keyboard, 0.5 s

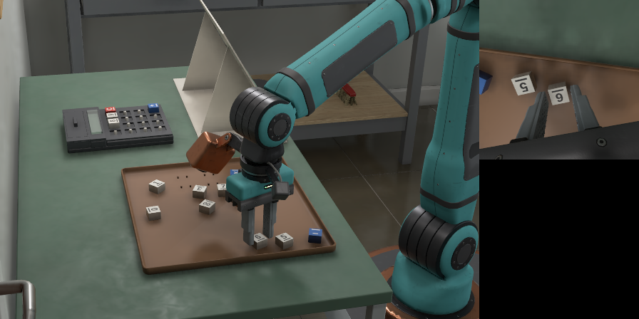R 48 762 1178, 0 100 0, -83 0 -56, 31. Base. Camera 791, 1 46 89, 100 -2 0

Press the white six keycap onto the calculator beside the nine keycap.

> x31
